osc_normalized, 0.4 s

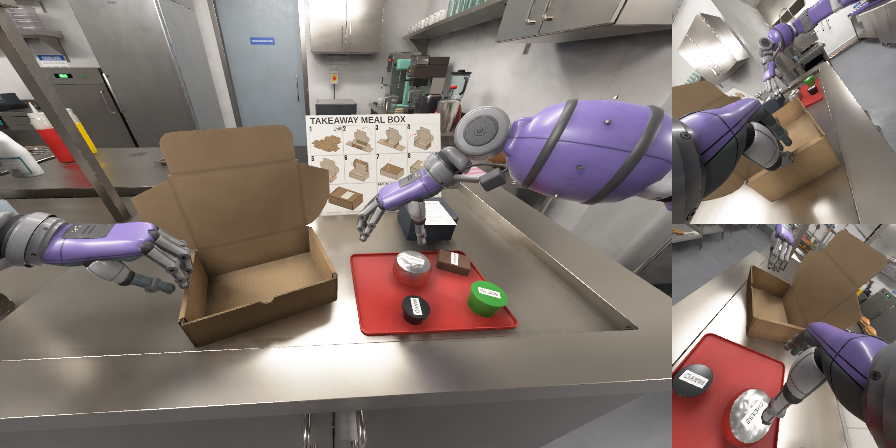R 505 -218 998, 1 0 -100, 39 92 1, 96, tips 15 -10 124, 21 104 125, 4 104 125, -13 105 122. L 482 167 998, 5 -36 -93, -12 93 -36, 8, tips 15 -35 124, 21 -60 126, 4 -58 125, -12 -58 122. Base. Head -14 34. Camera 189 -21 1272, 80 -20 -56, -25 -97 0

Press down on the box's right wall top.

[-0.115, -0.244, 0.014, -0.006, 0.010, -0.221, -1.00, 0.000, 0.000, 0.000, 0.000, 0.000, 0.000, 0.000, 0.000, 0.000, 0.000, 0.000, 0.000, 0.000, 0.000, 0.000, 0.000, 0.000, 0.000, 0.85, 0.000, 0.000, 0.000, -0.006, 0.000, 0.005, 0.000, 0.000, 0.000, 0.000, 0.000, 0.000, 0.000, 0.000, 0.000, 0.000, 0.000]
